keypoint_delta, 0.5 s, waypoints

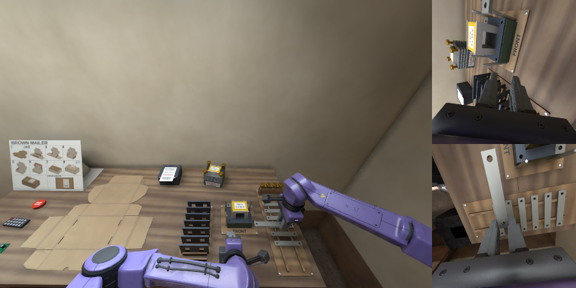R 264 588 314, 0 100 -1, 1 1 100, 19. L 55 613 266, 0 66 75, -1 75 -66, 26. Base. Camera 1565, 0 56 83, 100 0 0

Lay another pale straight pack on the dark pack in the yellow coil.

R400500551501501520500501483 L395452545498552348498604377 B500500500
